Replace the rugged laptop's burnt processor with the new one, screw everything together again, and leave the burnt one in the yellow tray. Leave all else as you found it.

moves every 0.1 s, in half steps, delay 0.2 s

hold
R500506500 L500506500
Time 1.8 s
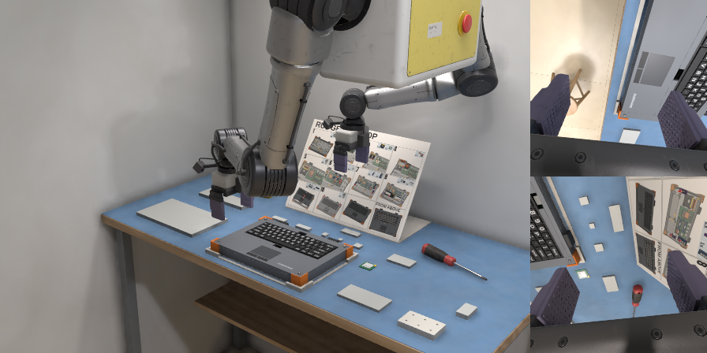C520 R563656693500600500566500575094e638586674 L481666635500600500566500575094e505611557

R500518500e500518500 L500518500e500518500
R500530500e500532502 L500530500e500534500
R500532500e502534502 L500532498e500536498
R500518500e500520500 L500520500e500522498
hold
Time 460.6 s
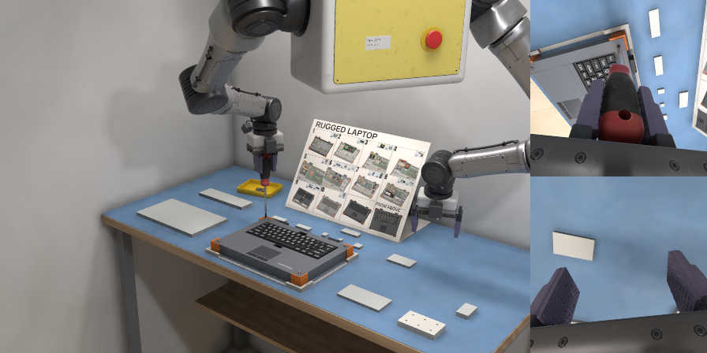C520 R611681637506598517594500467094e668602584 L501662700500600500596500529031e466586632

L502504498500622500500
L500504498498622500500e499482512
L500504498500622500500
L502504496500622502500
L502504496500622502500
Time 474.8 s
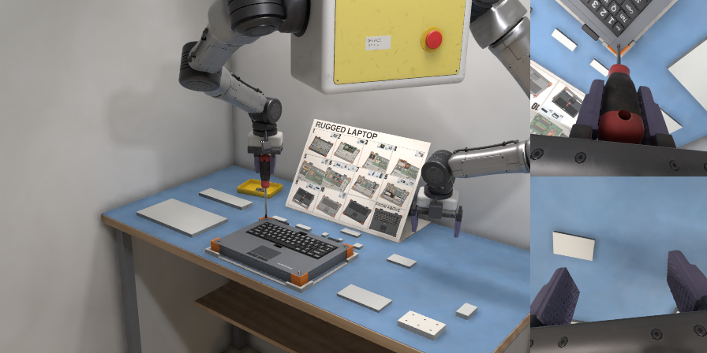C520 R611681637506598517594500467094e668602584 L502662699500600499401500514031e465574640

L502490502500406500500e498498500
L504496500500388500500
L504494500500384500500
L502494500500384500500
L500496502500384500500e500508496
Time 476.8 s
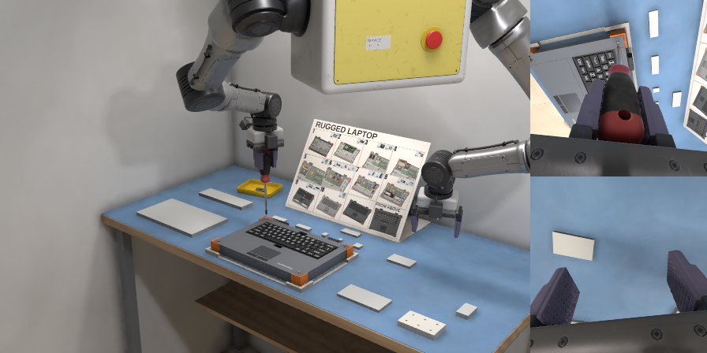C520 R611681637506598517594500467094e668602584 L501658700500600500584500554031e465585632

L500506498500392500500
L500504500502432500500
hold
L500500500500496500500
hold
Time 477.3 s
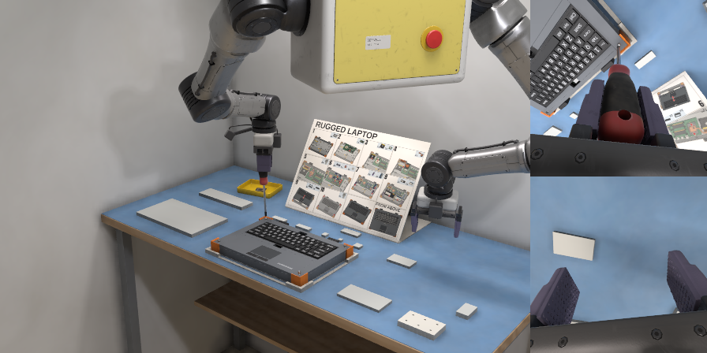C520 R611681637506598517594500467094e668602584 L501660699500600500507500600031e467589629

hold
L500508500
L500514500500502500500
L500512500500510500500
L500506500500524500500
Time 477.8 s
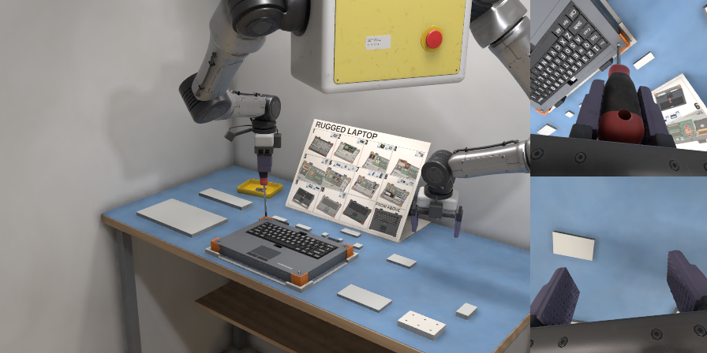C520 R611681637506598517594500467094e668602584 L501661699500600500505500600031e468590629

L502504500500560500500
L502504500500596500500e491484511
L502504500500614500500
L502504500500616500500
L502504498500616500500
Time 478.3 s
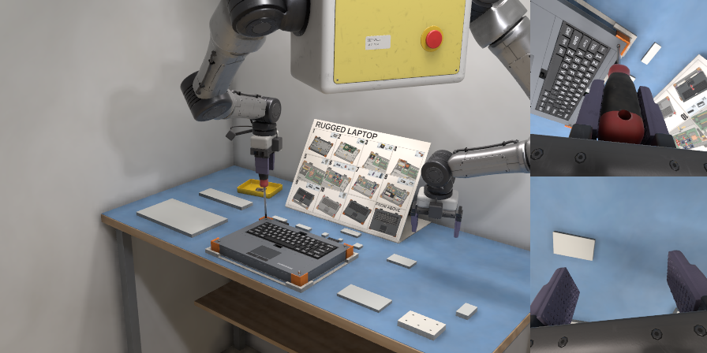C520 R611681637506598517594500467094e668602584 L501662700500600500545500589031e468588631

L502504498500618498500e493482511
L502504498500618498500
L502504498500618500500
L504504498500616500500
L502504498498616500500e499484512
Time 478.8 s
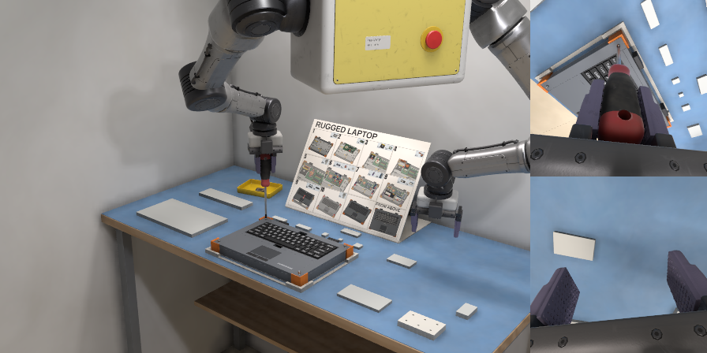C520 R611681637506598517594500467094e668602584 L501662700500600500600500503031e466584633

L502504498498616500500
L502504498500618500500
L500504496500618500500
L500504498500616500500e499484508
L500504498500616500500
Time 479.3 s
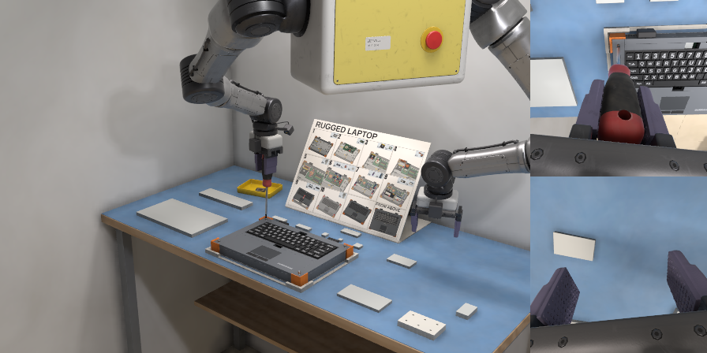C520 R611681637506598517594500467094e668602584 L502662700500600500550500414031e465580636

L500504498500616502500
L500504498502618502500
L498504498500616500500
L498504498500616500500e499486508
L498504498502616500500
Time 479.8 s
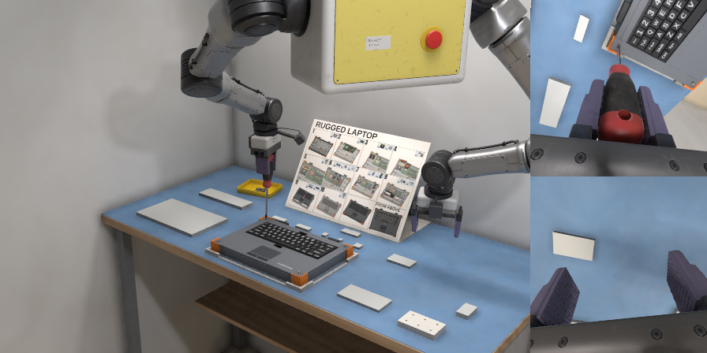C520 R611681637506598517594500467094e668602584 L502662699500600500448500414031e465577638

L500504498502616500500
L500504500500608500500
L500504500500570500500
hold
L500504500502504500500
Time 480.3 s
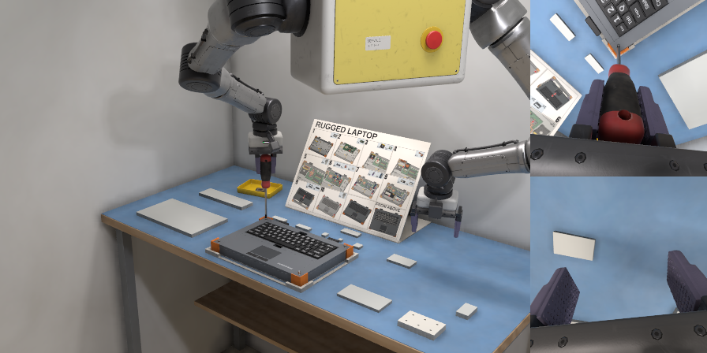C520 R611681637506598517594500467094e668602584 L502662699500600499400500502031e465574639

L500504500
L500502500502498500500
L500494498502492500500
L500486498502478500500
L500484500500440500500e492490501
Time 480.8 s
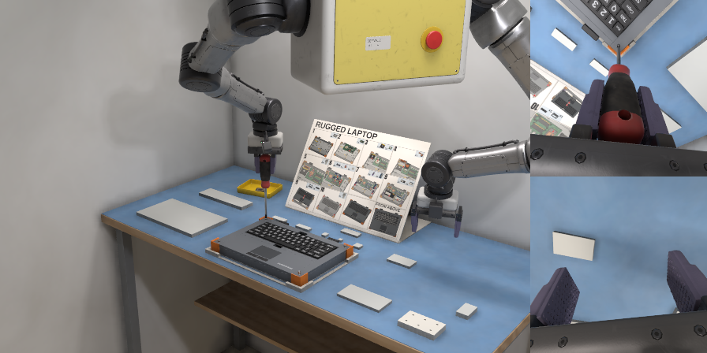C520 R611681637506598517594500467094e668602584 L502662699500600500401500513031e465574639

L502490502500404500500e498496500
L504494502500388500500e500504498
L502496500500384500500
L500494500500382500500
L502496502500384500500
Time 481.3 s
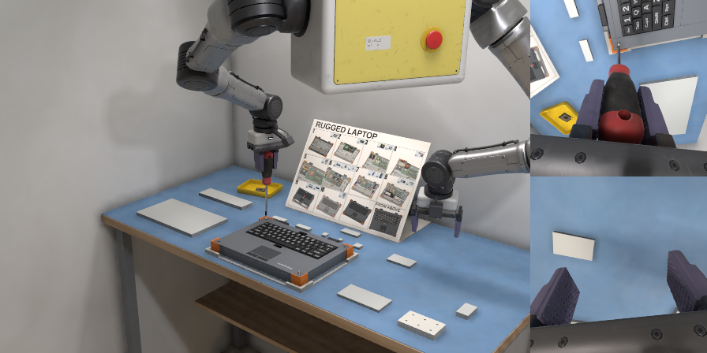C520 R611681637506598517594500467094e668602584 L502659699500600500417500444031e463573639

L502496502500384500500e502508496
L500498502500384500500
L498500502500384502500
L498502502500384502500
L500500502502384500500e501510494
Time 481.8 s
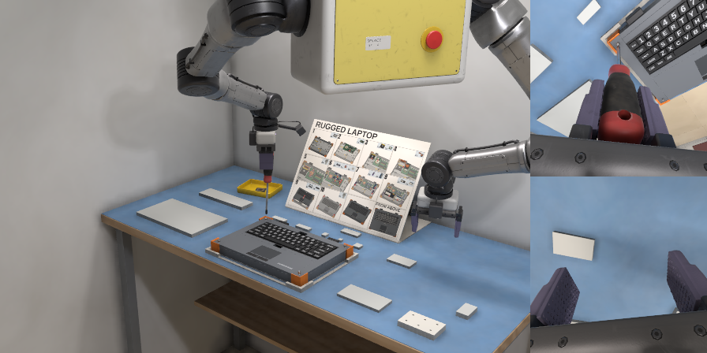C520 R611681637506598517594500467094e668602584 L502658699500600500510500400031e463576637

L500500502502384500500
L498498502500384500500
L498500500500384500500
L498500500500384500500e501514492
L498500500502384500500
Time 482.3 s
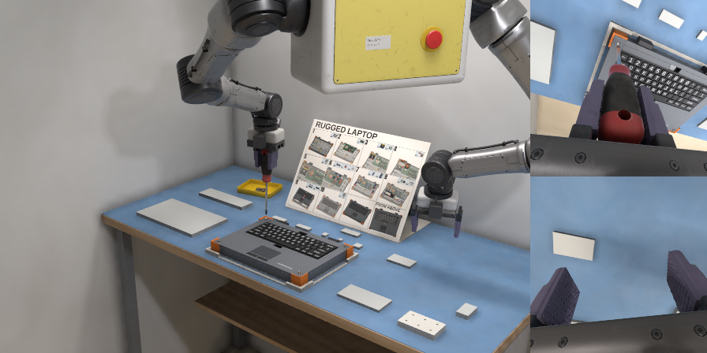C520 R611681637506598517594500467094e668602584 L502658700500600500592500461031e464580635

L496500500500382500500
L498500498500384500500
L500502498500384500500e505514489
L500506500502384500500
L498508500500384502500
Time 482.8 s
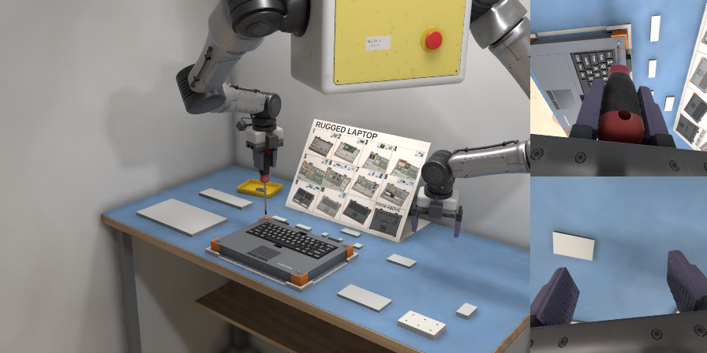C520 R611681637506598517594500467094e668603584 L501659700500600500578500563031e465585632

L500506496500392500500
L500502498500432500500
L498502500500474500500
hold
L502500500
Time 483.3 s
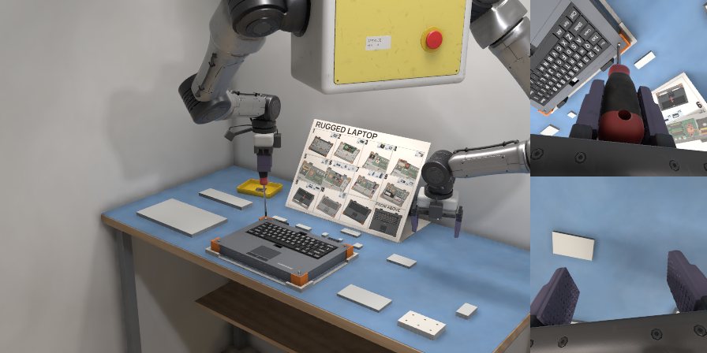C520 R611681637506598517594500467094e668602584 L501660699500600500505500600031e467590629

hold
L500508500
L500514500
L500512500500510500500e502496504
L500506500500526500500e497492506
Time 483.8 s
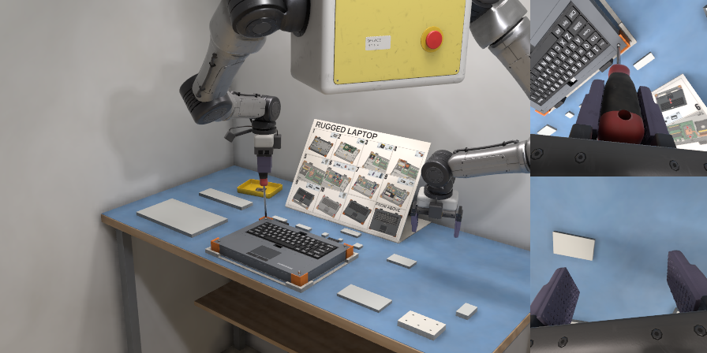C520 R611681637506598517594500467094e668602584 L501661699500600500505500600031e468590629

L502504500500560500500
L502504500500596500500
L502504500500614500500
L502504500500616500500e493482511
L502504498500618500500
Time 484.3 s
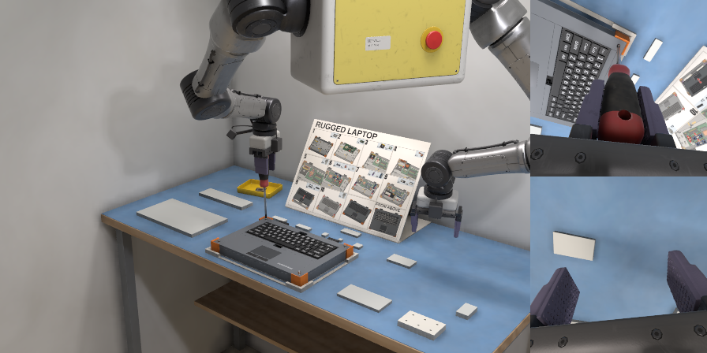C520 R611681637506598517594500467094e668602584 L501662700500600500554500584031e468588631

L502504498500616498500
L502504498500616500500
L502504498500618500500e497482512
L502504498498618500500
L502504498498616500500
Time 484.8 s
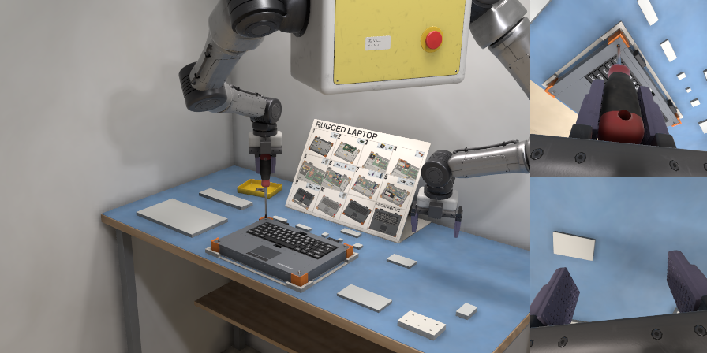C520 R611681637506598517594500467094e668602584 L502662700500600500600500493031e466584633

L502504498500618500500
L500504496500618500500e497486510
L500504498500616500500
L500504498500616502500
L500504498500618502500
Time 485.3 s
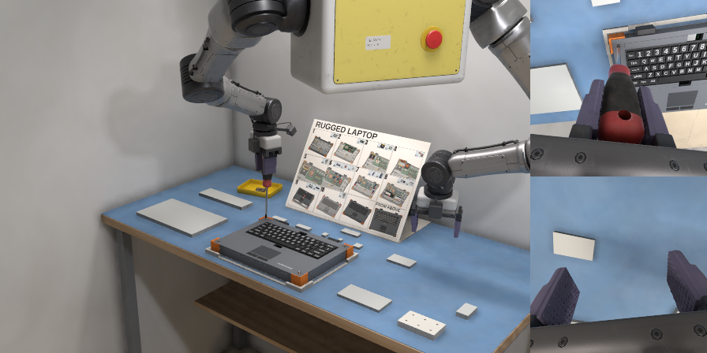C520 R611681637506598517594500467094e668602584 L502662700501600500541500409031e465580636

L500504498500618500500e499486508
L500504498500616500500
L500504498502616502500
L500504498502618502500
L498504500500618500500
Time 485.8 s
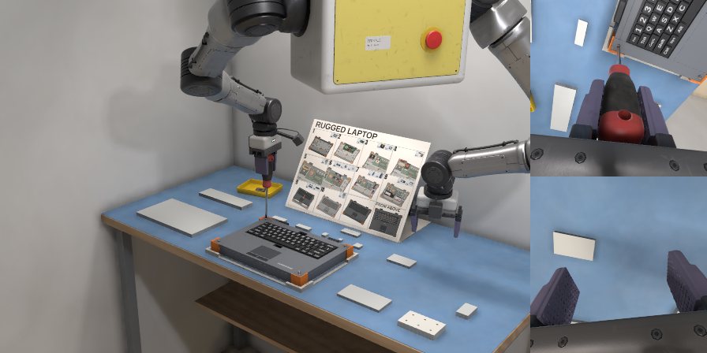C520 R611681637506598517594500467094e668602584 L502662699500600499440500420031e465577638

L498504500500616500500e501488508
L498504500502608500500
L500504500502570500500
L500504500
hold
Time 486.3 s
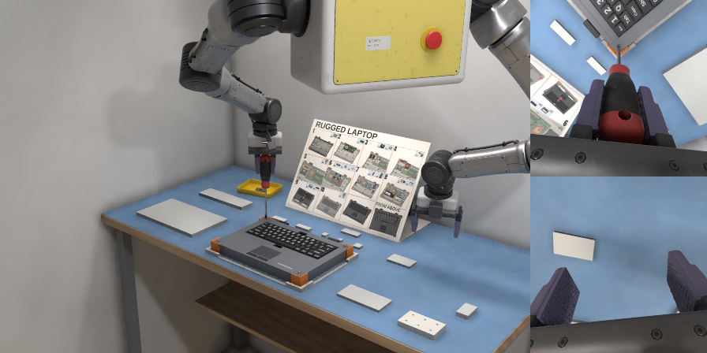C520 R611681637506598517594500467094e668603584 L502662699500600499400500508031e465574640

L500504500502500500500
L500502500
L500494498502492500500
L500486498502478500500
L500484500500442500500
L502490502500406500500e498500498
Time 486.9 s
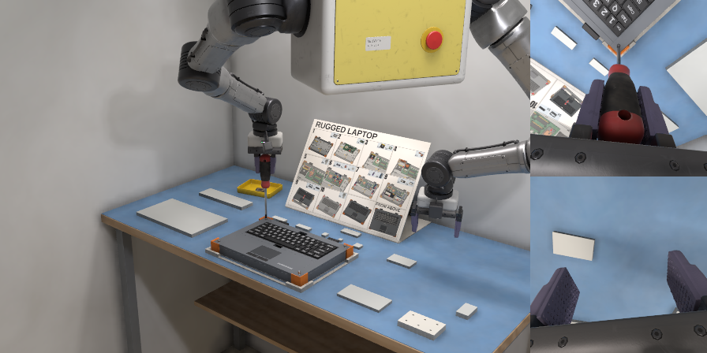C520 R611681637506598517594500467094e668603584 L502662699500600500400500509031e464574639

L504496500500388500500e500502498
L502496500500384500500
L502494502500384500500
L502494502500384500500
L502496502500384500500e502508496
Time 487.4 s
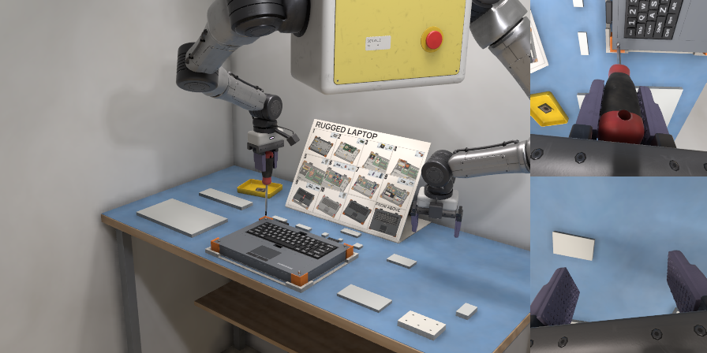C520 R611681637506598517594500467094e668602584 L502659699500600500431500428031e463574638

L500500502500382500500
L498500502500382502500
L498500502500384502500
L500500502500384500500e503512494
L500500502500384500500
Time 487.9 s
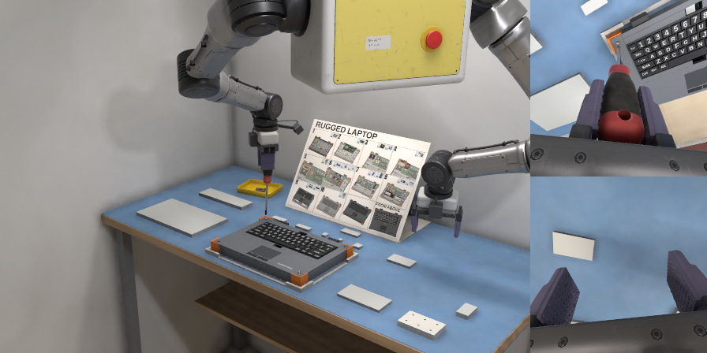C520 R611681637506598517594500467094e668602584 L502659699500600500531500405031e463577637

L498500502502384500500
L498500500502384500500e501514492
L496500500500384500500
L498498502500382500500
L498500500500384500500
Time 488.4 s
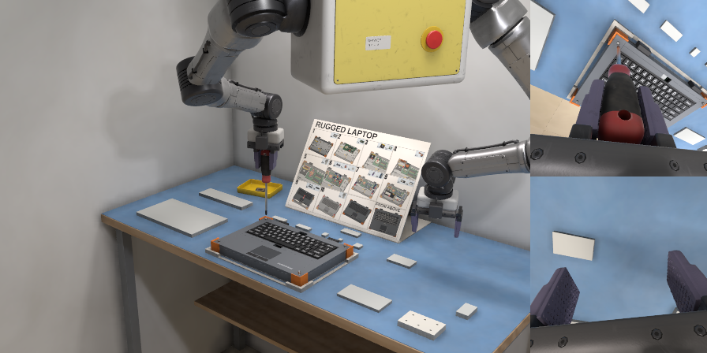C520 R611681637506598517594500467094e668602584 L502659700500600500598500482031e464581634

L498500498502384500500e501514490
L498504498500384500500
L498506498500384500500
L500508498500384500500
L500506498500392502500e509518491
